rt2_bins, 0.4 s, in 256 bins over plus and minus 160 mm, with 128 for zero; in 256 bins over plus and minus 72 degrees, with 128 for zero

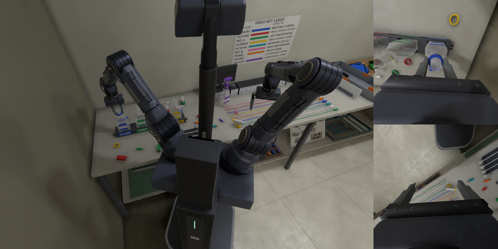R 332 -251 319, 0 0 -100, 0 100 0, 110. L 285 613 186, -1 -1 -100, -50 86 0, 37. Base. Camera -536 -69 970, 70 20 -69, 24 -97 -3

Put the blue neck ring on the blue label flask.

0 128 128 128 128 128 128 0 128 129 127 128 128 128 133 128 128 128
